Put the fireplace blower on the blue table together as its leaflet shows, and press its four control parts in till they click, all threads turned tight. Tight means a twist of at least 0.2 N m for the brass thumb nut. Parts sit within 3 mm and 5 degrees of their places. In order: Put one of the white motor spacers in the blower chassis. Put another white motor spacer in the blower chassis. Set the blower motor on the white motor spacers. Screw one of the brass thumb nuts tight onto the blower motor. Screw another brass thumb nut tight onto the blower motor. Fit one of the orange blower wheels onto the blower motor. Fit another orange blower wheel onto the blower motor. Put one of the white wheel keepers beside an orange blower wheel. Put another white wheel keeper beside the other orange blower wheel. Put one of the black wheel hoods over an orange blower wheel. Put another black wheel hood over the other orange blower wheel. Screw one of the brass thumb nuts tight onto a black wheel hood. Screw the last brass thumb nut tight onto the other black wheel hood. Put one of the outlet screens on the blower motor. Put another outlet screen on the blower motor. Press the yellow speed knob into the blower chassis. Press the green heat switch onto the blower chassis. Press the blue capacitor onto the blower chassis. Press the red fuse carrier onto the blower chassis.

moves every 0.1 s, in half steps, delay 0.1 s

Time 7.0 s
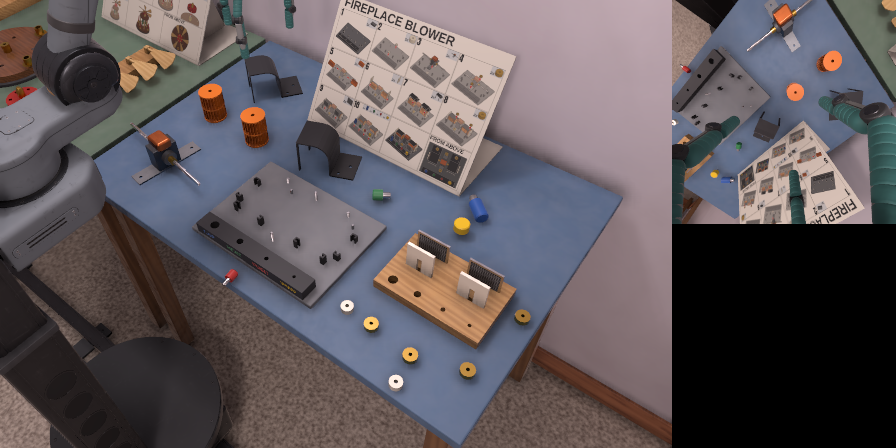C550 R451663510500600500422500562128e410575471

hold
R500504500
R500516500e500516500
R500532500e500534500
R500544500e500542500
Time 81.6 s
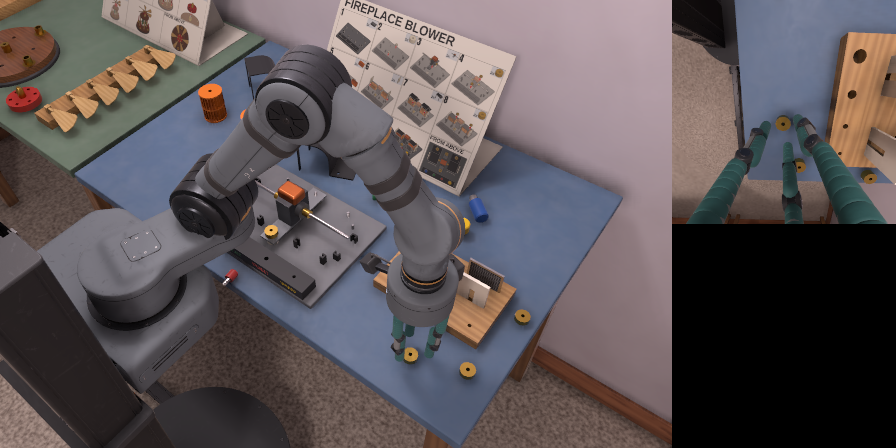C550 R521725375500600500489500599042e485609389

R500500500
hold
hold
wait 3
R498516499
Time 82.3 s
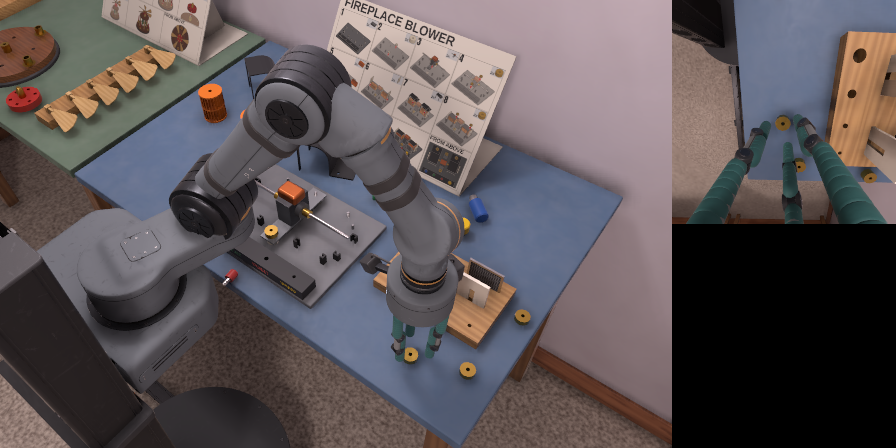C550 R522725375500600500489500599042e485609389

R496530500499498502500
R497536501
R500532500498500499472
R498520499
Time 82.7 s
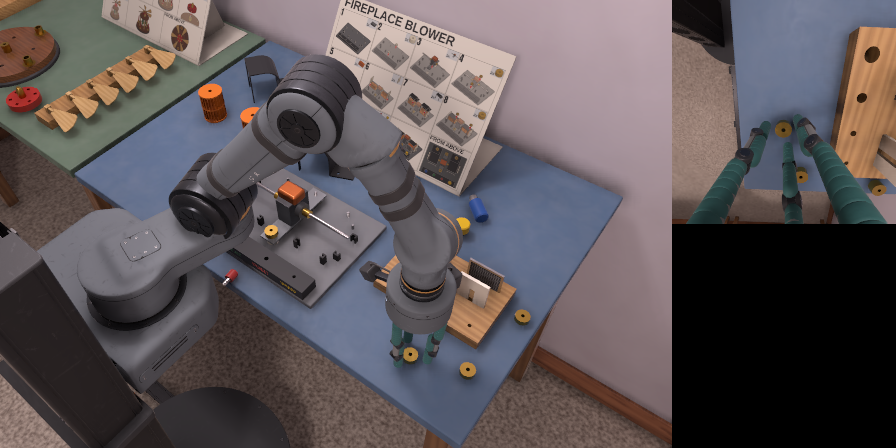C550 R521731375499600500488500599042e488612388

hold
hold
R500500500
hold
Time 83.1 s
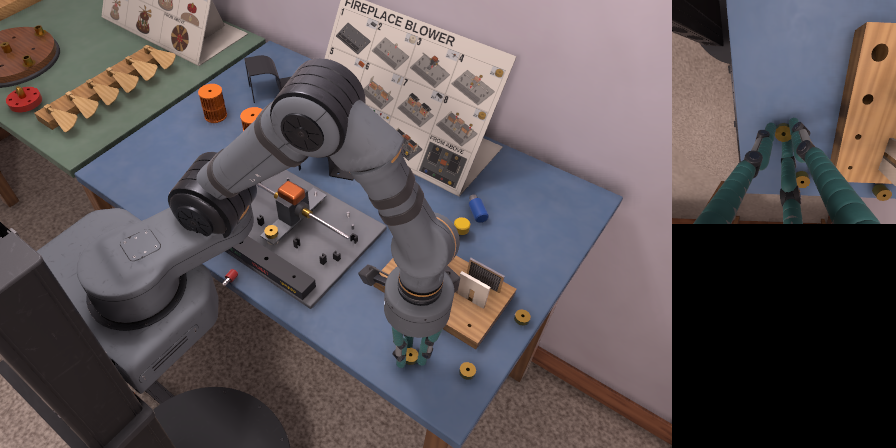C550 R521733375500600499489501599025e489613388

hold
hold
hold
R498476504
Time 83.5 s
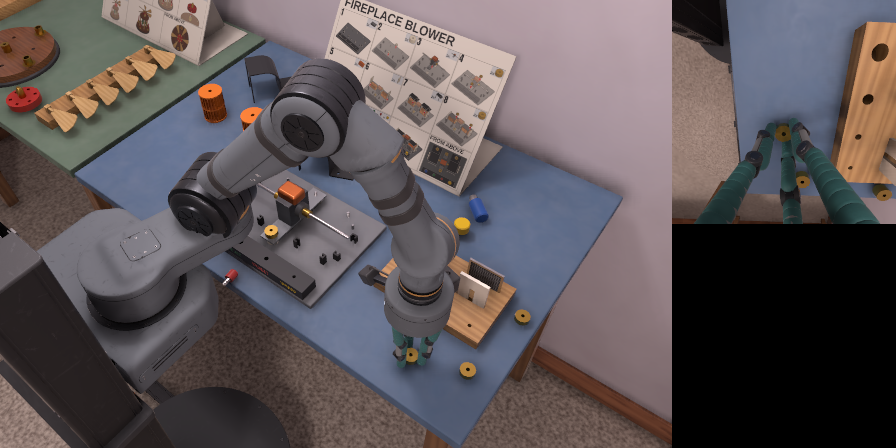C550 R521733375500600499489501599025e489613388

R494452515502496501500
R479444545502482501500
R465446577500468500500
R457452597500446500500
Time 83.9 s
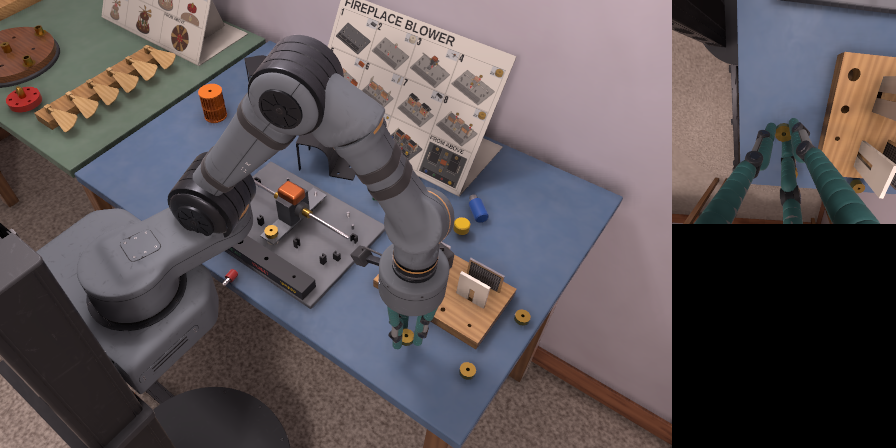C550 R518723381500600500480500598024e483608392

R453458602499428502500
R455466596501416503500
R457472591501408503500
R462476584501406503500
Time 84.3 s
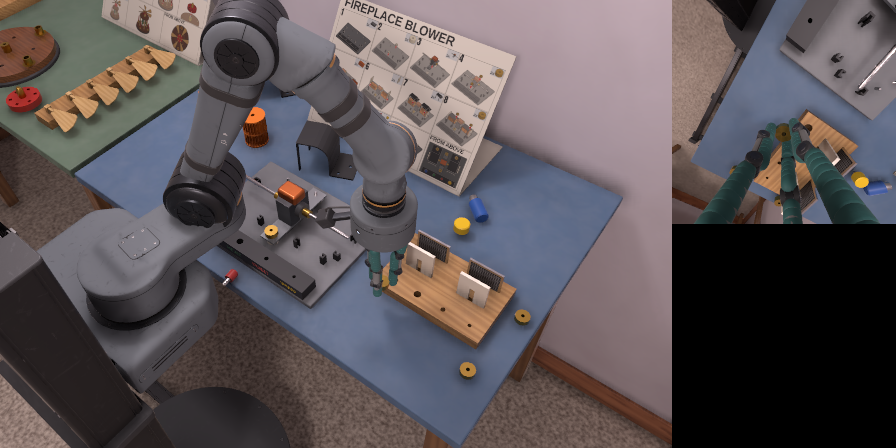C550 R508714403501600499430501572024e468600407

R464476580501408503500
R465478578501408503500
R465480577502408501500
R465480577502408501500
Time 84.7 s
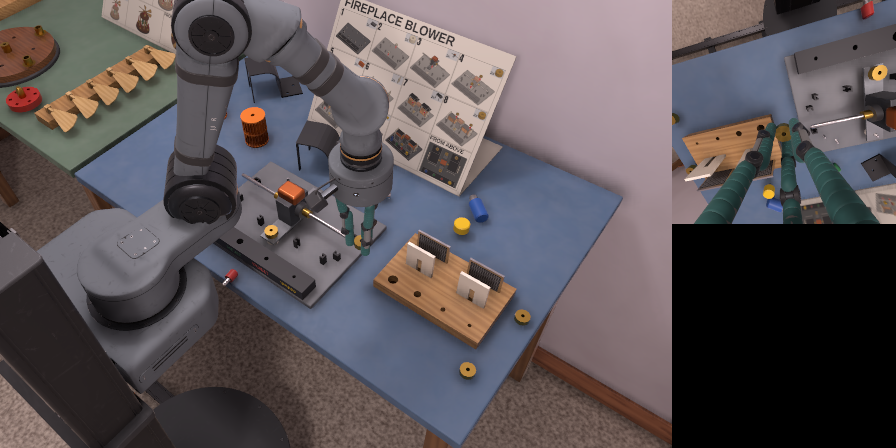C550 R501710418500600499402500517024e457598414

R466478575501408503500e466496523
R465478578501408503500e468498524
R462482584502408501500e474498521
R457486591502408501500e479500524
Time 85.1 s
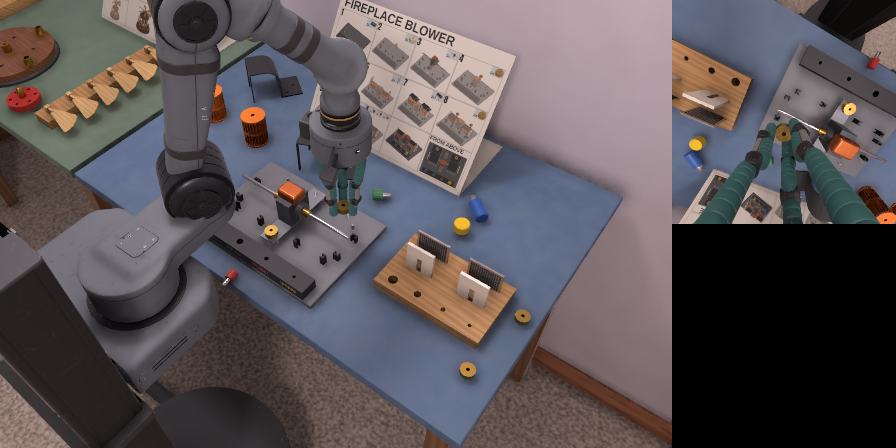C550 R492705437500600499419499441024e449597419

R455492596502410501500e485502531
R454512598502420501500
R456534594502436501500
R469562569504458502500
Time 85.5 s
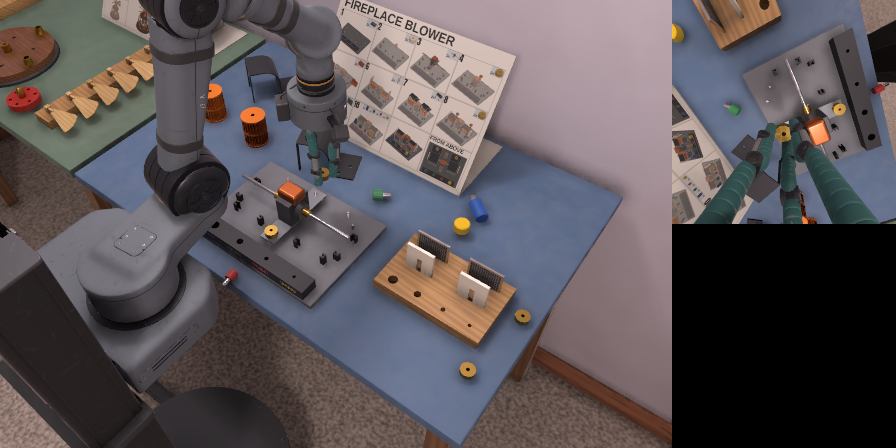C550 R482705458500600498470499404024e446597427

R483580541504476502500
R494570515
R499550502
R499526497
